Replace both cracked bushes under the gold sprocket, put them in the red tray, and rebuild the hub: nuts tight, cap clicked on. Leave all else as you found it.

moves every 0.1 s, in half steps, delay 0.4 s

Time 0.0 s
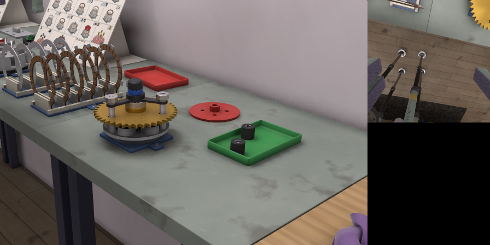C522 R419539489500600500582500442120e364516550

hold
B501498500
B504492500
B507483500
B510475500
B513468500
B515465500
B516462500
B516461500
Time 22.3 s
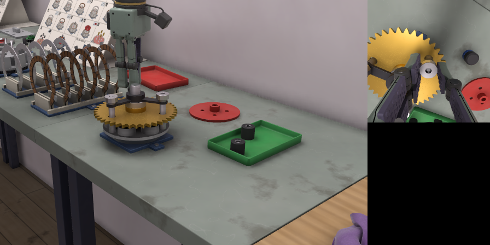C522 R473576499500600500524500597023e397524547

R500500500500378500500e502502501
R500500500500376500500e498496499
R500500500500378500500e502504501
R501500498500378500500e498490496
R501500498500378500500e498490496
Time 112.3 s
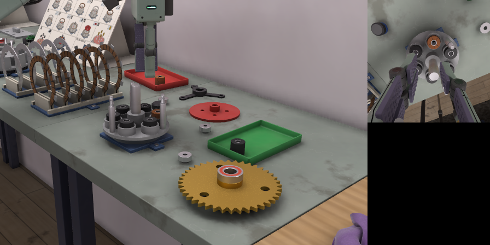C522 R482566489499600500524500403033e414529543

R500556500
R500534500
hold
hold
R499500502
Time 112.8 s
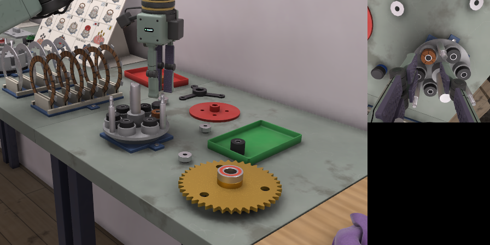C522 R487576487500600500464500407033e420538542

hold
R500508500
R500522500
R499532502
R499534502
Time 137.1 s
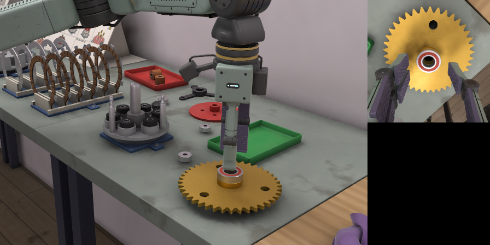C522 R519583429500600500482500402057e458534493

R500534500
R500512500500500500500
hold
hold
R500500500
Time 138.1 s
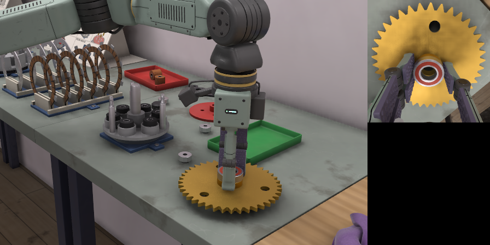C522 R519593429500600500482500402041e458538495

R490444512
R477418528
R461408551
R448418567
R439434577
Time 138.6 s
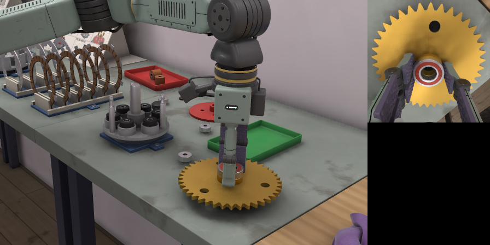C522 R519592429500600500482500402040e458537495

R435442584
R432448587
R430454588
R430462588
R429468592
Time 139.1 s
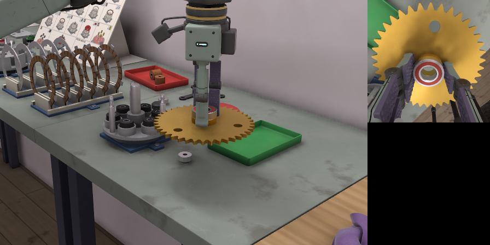C522 R507571445501600500482500402040e448526508

R428474594
R428482591
R436498582
R449518565e436518545
R470534540e459520531
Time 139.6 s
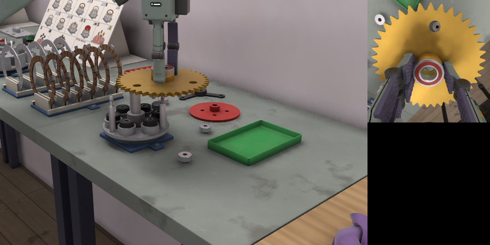C522 R490561466501600500482500402040e429522529

R490538512e486518515
R500526500
hold
hold
hold
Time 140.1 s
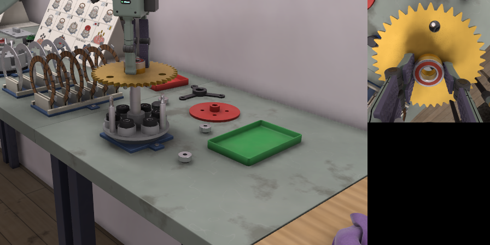C522 R475564485501600500482500402040e411527543

R500498500
R500504500
R500516500
R500528500
R500536500
R500538500
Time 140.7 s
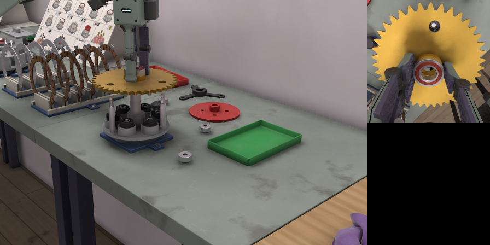C522 R476567485500600500482500402040e411528544

R500538500
R500536500
R500534500
R500528500
R500514500
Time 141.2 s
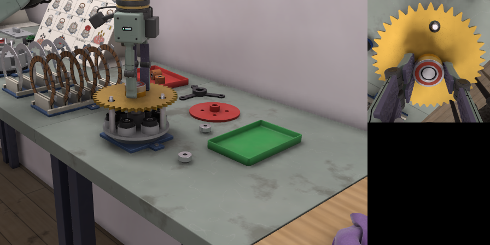C522 R476575485500600500482500402040e411532545

hold
hold
R500502500500500500510
hold
hold
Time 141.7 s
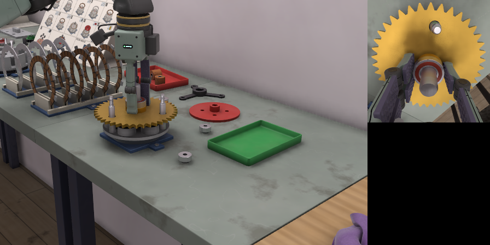C522 R476583485500600500482500402040e411536546

hold
hold
hold
R500488500
R500466500
R500440500
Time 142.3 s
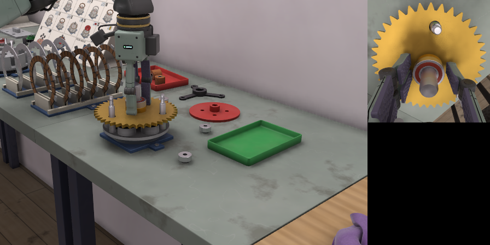C522 R476584485500600500482500402051e411536546

R501420498
R512428522500492500503
R530458564500480500500
R545490600499464502500
R552510609499448502500
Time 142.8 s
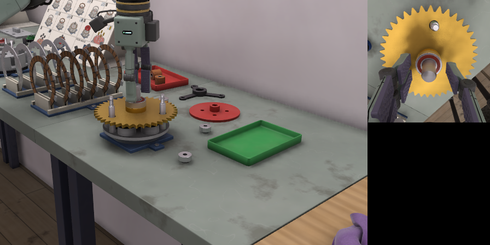C522 R476577485501600500482500402051e411533545

R552516609500438500500
R552520609503436499500
R550524608503436499500
R552526609503434499500
R552530609501434498500
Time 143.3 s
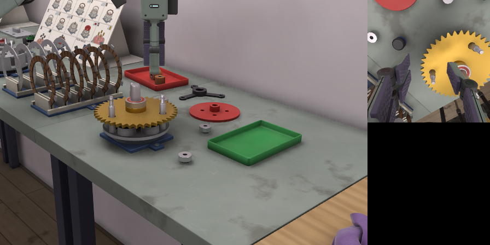C522 R486568505499600499513499401054e408530545

R551532606501436498500
R550538603503434499500
R548546599503434499500
R542550583504442498500
R532556565504454498500
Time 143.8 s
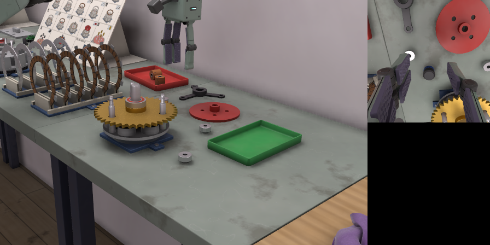C522 R499574534499600499566500425054e411532545

R520552539501470498500
R508538517501486498500
R502522504
R500510500
hold
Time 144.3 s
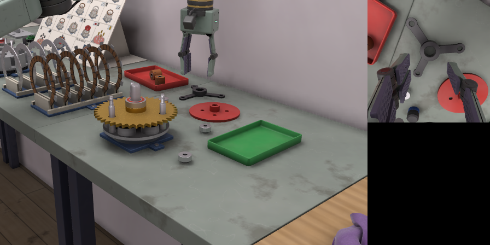C522 R509587555499600499594500465054e421538541

hold
hold
R503514499
R503530499
R503536499
R500528500500500500472
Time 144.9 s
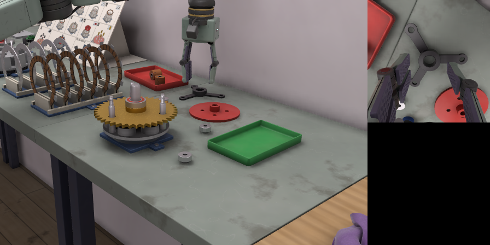C522 R510591556500600500595500469054e421541542

R498516499
R500506500
hold
hold
hold
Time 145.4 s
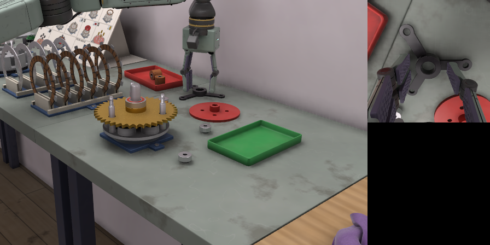C522 R510597556500600500595500469051e421544543

hold
hold
R500494500
R500470500
R499440494
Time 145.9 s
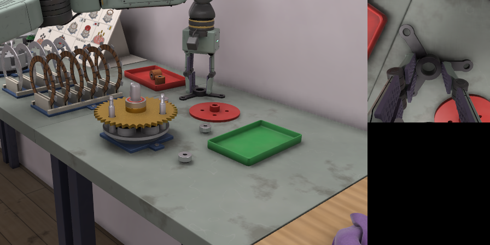C522 R510598556500600500595500469036e421544543

R486420470
R471416441
R458428417
R454442404e458456506
R450454397
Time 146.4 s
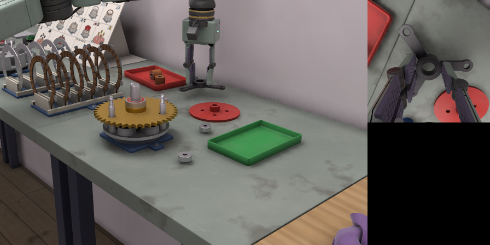C522 R510590555500600500595500469036e421541542

R447460393
R447464393
R448466391
R447470390
R445474389
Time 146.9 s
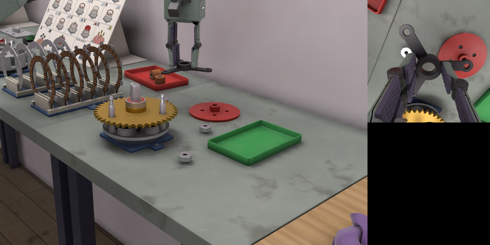C522 R499573532501600501595499469036e411529544

R446478392
R451484395e512498496
R456492405e518508497
R465504428e517506496
R479514458
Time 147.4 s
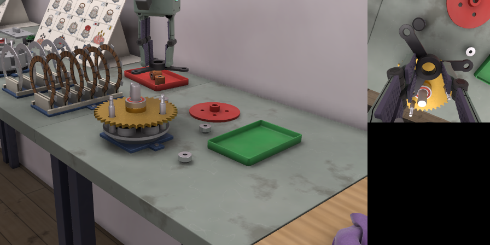C522 R486566506501600501595499469036e405521543

R494518484
R501512498
R500504500
hold
hold
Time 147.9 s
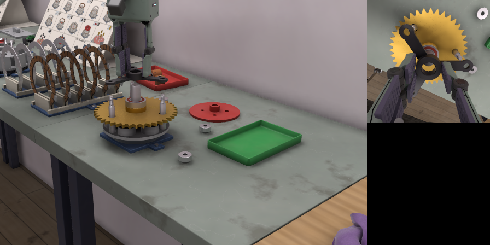C522 R476566485500600501595500469036e408521542

R501502503
R501508503
R499522502
R500536500
R500542500
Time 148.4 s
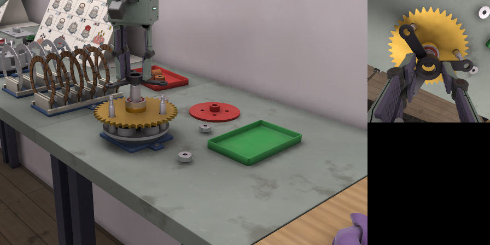C522 R476567485500600500595500469036e408522542

R500540500
R500522500
hold
R500502500
hold
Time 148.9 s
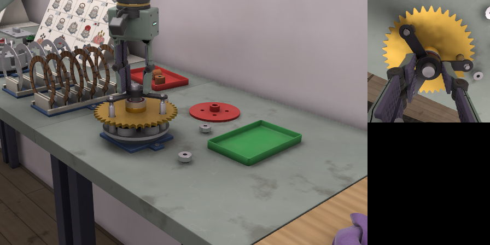C522 R476575485500600500595500469036e408525543

R500504500500500500510
hold
hold
hold
R500494500
R500464500
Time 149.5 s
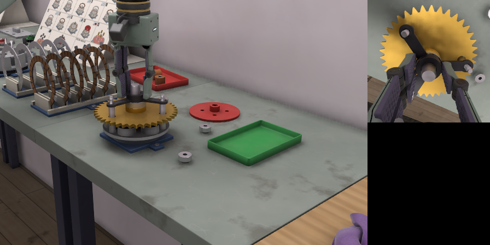C522 R476577485500600500595500469037e408526544

R501436506500494500492
R507444533500464500500
R515474566500428500500e473488504
R519496586500402500500e474504512
R520508588500390500500
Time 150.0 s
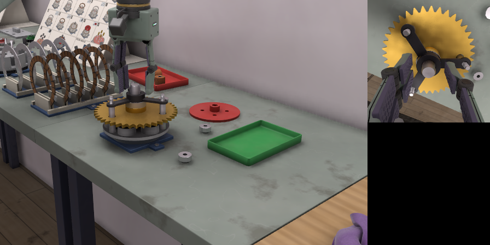C522 R476572485500600500595500469046e408525543

R519514586500386500500e477506509
R518518587500384500500e481512511
R518526587500382500500e483504508
R519528586503382499500e488508507
R518532583503384499500e494520510
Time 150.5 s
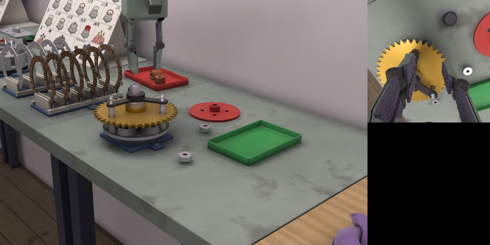C522 R480568503500600500590500543038e401522544

R518540580500384500500e495516508
R515546566500386500500e495504504
R512552555503386499500e498508503
R510552537503396499500e501528510
R505548522501412498500e500530512
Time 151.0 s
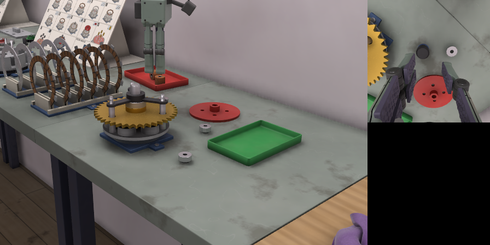C522 R485575526500600500505500600038e398525547

R502538508501446498500
R499526502500480500500
R500514500
hold
hold
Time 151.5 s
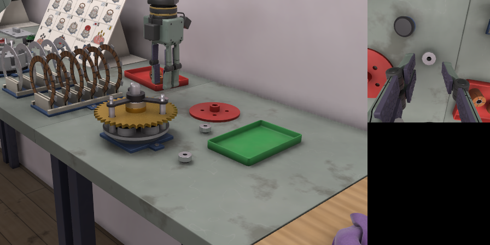C522 R487588537500600500424500564038e398530549

hold
R499514497
R499528497
R501538498
R500536500500500500476
R500522500
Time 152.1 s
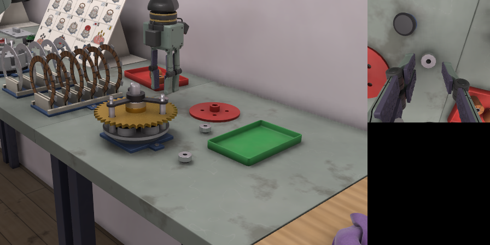C522 R487591537500600500421500562038e398531549

R500506500
hold
R500500500
hold
hold
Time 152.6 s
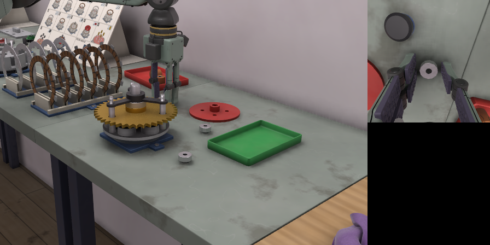C522 R487599537500600500421500562033e398535550

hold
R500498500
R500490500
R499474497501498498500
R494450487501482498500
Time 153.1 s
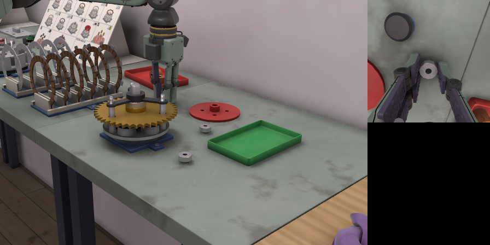C522 R487599537500600500421500562024e398535550

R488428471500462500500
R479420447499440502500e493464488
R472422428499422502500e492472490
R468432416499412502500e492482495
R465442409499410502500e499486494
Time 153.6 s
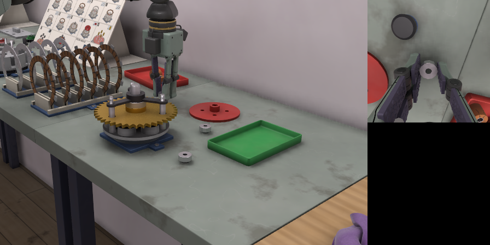C522 R487593536501600500418500557024e397532550

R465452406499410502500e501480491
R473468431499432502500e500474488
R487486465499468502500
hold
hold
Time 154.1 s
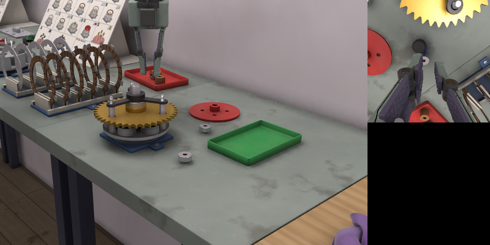C522 R480574517501600500400501492014e395524547

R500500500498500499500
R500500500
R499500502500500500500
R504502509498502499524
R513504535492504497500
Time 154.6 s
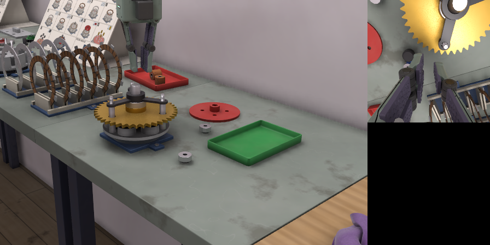C522 R476570508500600500407500462014e395520546

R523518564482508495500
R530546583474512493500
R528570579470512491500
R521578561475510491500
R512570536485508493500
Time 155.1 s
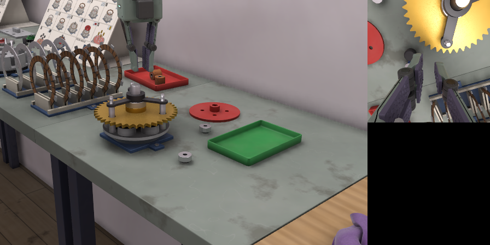C522 R477570511501600498407500463020e394522547

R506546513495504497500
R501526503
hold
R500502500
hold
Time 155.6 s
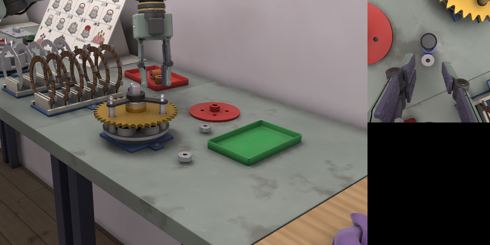C522 R483585527506597476404499472038e391542554

hold
R500514496
R500528493500502500500
R501534491e505524503
R501528491500502500500
R502522494
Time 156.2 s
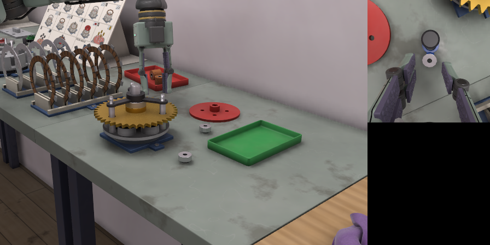C522 R483589528506597475404499473038e391543554

R499516497502502501476
hold
R500502500500500500500
hold
hold
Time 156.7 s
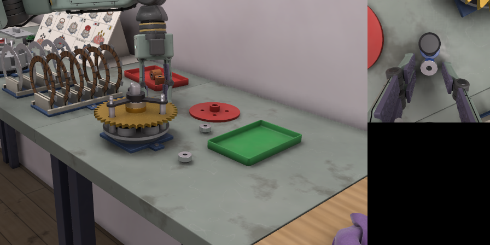C522 R484597526506597475403499474038e391548555

hold
hold
hold
hold
R499490502
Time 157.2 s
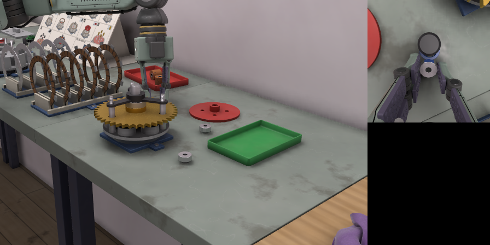C522 R484598526505597476403499475024e391548555

R500476504
R500464504
R498454499
R495436482505492503500
R488422464510484506500
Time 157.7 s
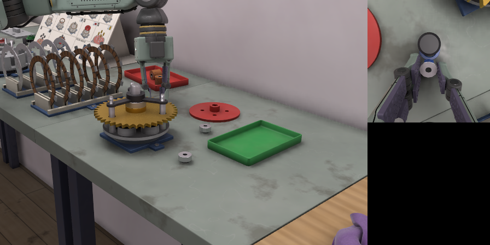C522 R484597526506597476403499475024e391548555

R477422443515474510500
R471430427517466511500
R470444421520462510500
R471456420518462509500e512430467
R472470425515468507500e521466478
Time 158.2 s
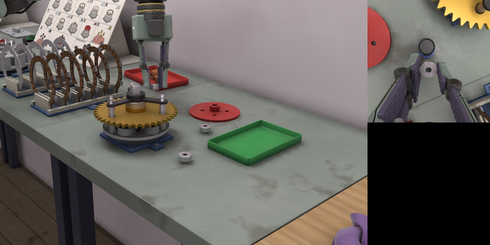C522 R482583523505598480405498469024e392538553

R477488443511478505500e523492491
R487506468505488503500
R496516488502496501500
R500514500
hold
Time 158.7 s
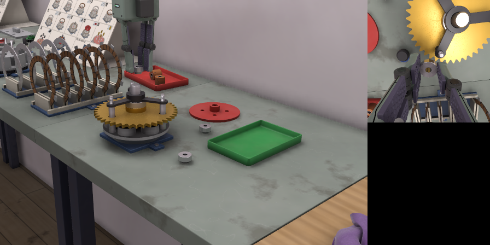C522 R475569505501600496418499442024e394519545

R500500500
hold
R500500500
R500504500
R500508500
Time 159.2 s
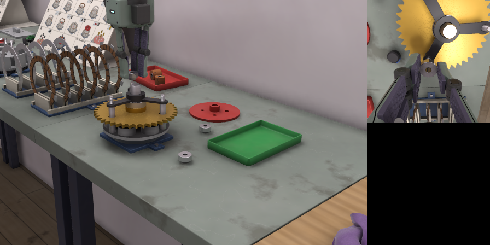C522 R473571499500600500423500436024e396520545

R500512500
R500514500
R500516500
R500516500
R500510500
R501506498498508499500
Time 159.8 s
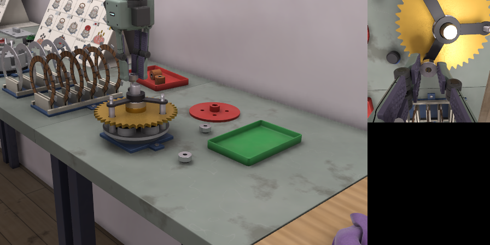C522 R473572499500600500423500436024e396520545

R501504498500550500500
R501506498500594500500e516546515
R500506500500618500500
R500506500498624499500
R501506498499626502500e512538510
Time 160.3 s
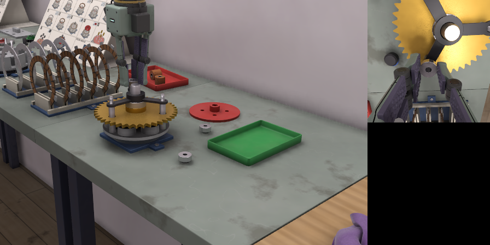C522 R473575499500600500423500437024e396521546

R501506498499626502500e510520504
R501506498500626500500e503510502
R500506500500626500500e502506501
R500506500499624502500e502504501
R500506500499622502500e502504501
